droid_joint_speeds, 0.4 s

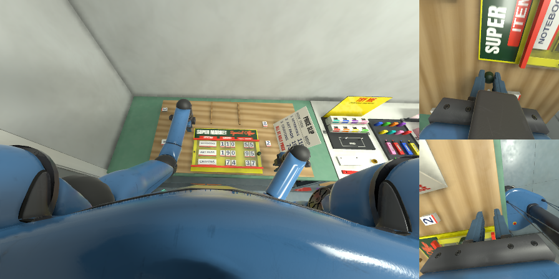R joints 34 -12 117 0 -105 -124, 313 -371 889, 0 0 -100, -100 0 0, 24. L joints -8 21 76 0 -96 -86, 562 146 878, 1 0 -100, -100 8 -1, 21. Torso joints 762. Base. Camera 93 2 1667, 44 1 -90, 3 -100 0

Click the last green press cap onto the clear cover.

[0.00, 0.00, 0.00, 0.00, 0.00, 0.00, 0.75, -0.19, -0.53, 0.80, 0.00, -0.28, 0.19, 0.88, 0.000, 0.000, 0.000, 0.000]
